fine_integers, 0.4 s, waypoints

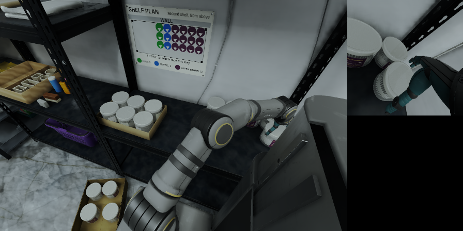R -302 -517 624, 0 0 -100, -69 -73 0, 81, tips 12 -22 97, 18 105 94, 3 100 99. Base. Head -69 45. Camera -33 81 1181, 25 -66 -71, -94 -35 0
-30220,-51697,62425,29174,-11621,15,8060,1229,-2239,9668,1774,10465,9433,310,10043,9872,0,0,0,-12115,7854

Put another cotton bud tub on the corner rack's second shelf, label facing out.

-28760,-49579,66890,29174,-11625,17,8060,1229,-2439,9568,1768,10329,9468,310,10243,9772,0,3,0,-12100,7855
